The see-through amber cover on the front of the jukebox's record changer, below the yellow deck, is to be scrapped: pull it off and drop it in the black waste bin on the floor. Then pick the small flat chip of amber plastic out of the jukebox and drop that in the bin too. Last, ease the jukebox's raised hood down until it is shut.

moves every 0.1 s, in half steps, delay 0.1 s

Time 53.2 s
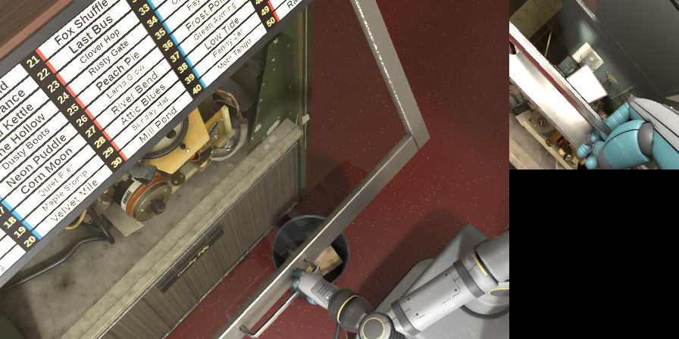C566 R499827335465587534437451561000t511548598i517534602m504531599e599772341

R459628545494500494500t507524481i497479485m500496498
R457626547498500498500t506521485i498482488m500498499
R453622551502500502500t506518488i498485490m500499499
R451618553506500506500t505514492i498486492m500501501
R447618557506500508500t504510495i498489494m500502502
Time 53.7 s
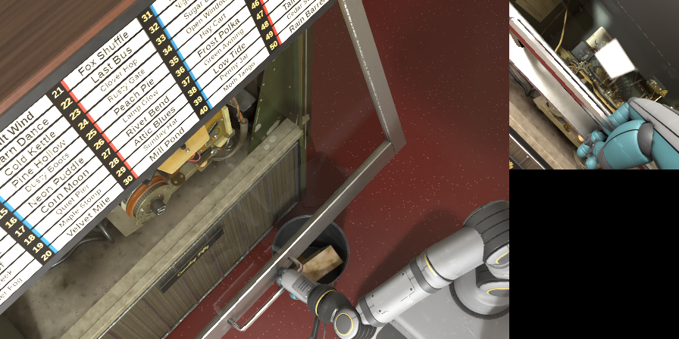C566 R491852343468589531436455562000t511548598i517535603m504531599e581775343

R445616559508500512500t503506498i499491496m500503503
R441614561512500514500t503501500i499494497m500505503
R439612563514500516500t502497502i499497499m500506504
R437610565516500518500t502494504i500499500m499507505
R436606569516500520500
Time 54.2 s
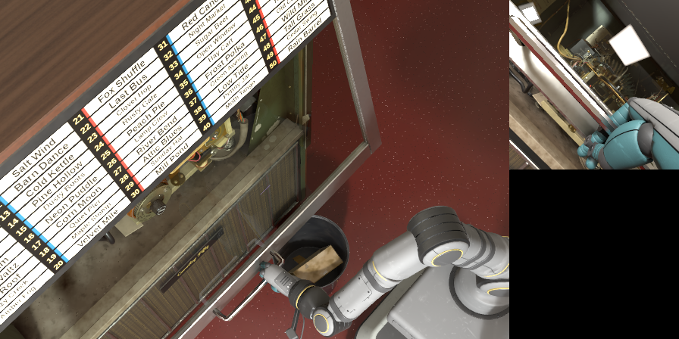C566 R480874354461584538440445558000t511546599i517536603m504532599e559788345

R434604572518500520500
R432600574518500520500
R430598574518498518500
R430594576516498518500t502495502
R428590578516498518500
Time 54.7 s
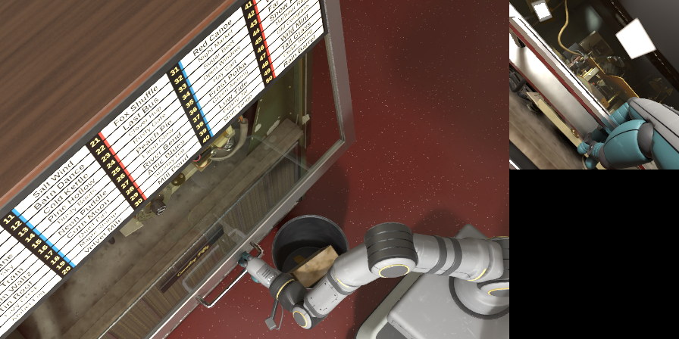C566 R468892365452573548447432551000t511545600i518539605m504532600e542811346

R430582576514500516500
R434574572512500516500t502495502
R443562561510500512500
R451550555510500510500i500498499
R461538545508498508500
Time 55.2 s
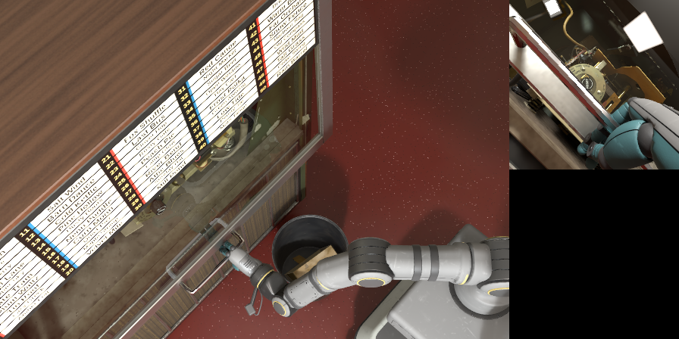C566 R453910380443561555456421543000t511545600i518539604m504532600e537838348

R469530539506498508500
R479520528
hold
hold
hold
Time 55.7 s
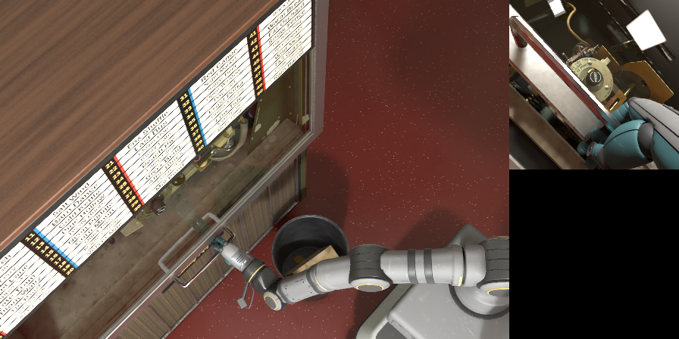C566 R448915385440556558460417539000t511545600i518538604m504532600e538851349

hold
R498498510t501498501i500499500m500504502
R500494506t500501500i500499500m500501500
R504492502t500499500i500501500
R506490498t499498500i500501499m500502500
R510488496t499497500i500502499m500503501
